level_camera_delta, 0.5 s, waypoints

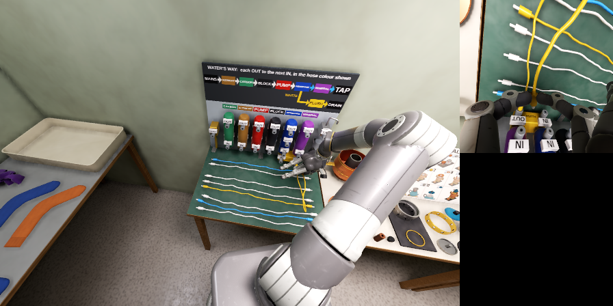R 391 822 590, -19 98 11, -98 -17 -13, 7, tips 0 -20 158, 30 126 155, 0 10 161, -30 114 166. Base. Head -8 48. Camera 1712, 0 74 67, 100 0 0

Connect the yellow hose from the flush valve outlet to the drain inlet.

R586503545499536501493t500520487i500500500m500469476r500505496 B500500500
